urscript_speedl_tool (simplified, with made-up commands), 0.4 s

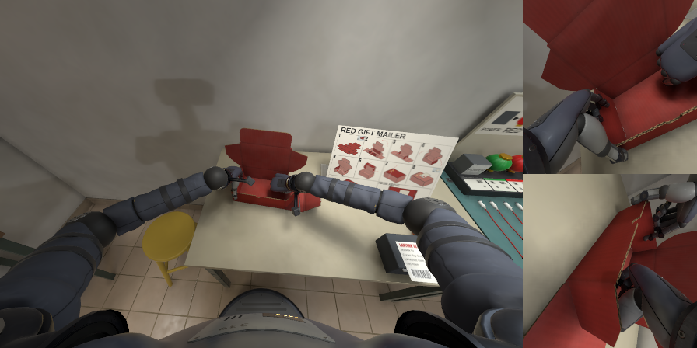R 92 656 459, 23 87 44, -95 12 27, 0, tips 20 33 107, 20 48 105, 6 46 63, -10 44 56, -22 42 50. L -98 601 443, 6 100 5, -15 6 -99, 63, tips 16 9 123, 15 -95 126, 6 -43 74, -10 -40 66, -21 -39 60. Base. Head 0 50. Camera 1443, 0 76 65, 100 0 0

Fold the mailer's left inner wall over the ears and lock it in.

right: speedl(in_tool([0.000, 0.000, 0.000, 0.00, 0.00, 0.00]), a=5)
right: rq_move(255)
right: set_thumb([0.000, 0.000, 0.000])
right: set_index([0.000, 0.000, 0.000])
right: set_middle([0.000, 0.000, 0.000])
right: set_ring([0.000, 0.000, 0.000])
right: set_little([0.000, 0.000, 0.000])
left: speedl(in_tool([-0.002, 0.003, 0.010, 0.01, -0.08, 0.01]), a=5)
left: rq_move(92)
left: set_thumb([0.000, 0.000, 0.000])
left: set_index([0.003, 0.000, 0.000])
left: set_middle([0.000, 0.000, 0.000])
left: set_ring([0.000, 0.000, 0.000])
left: set_little([0.000, 0.000, 0.000])
set_base([0.000, 0.000, 0.000])
set_head([0.00, 0.00])
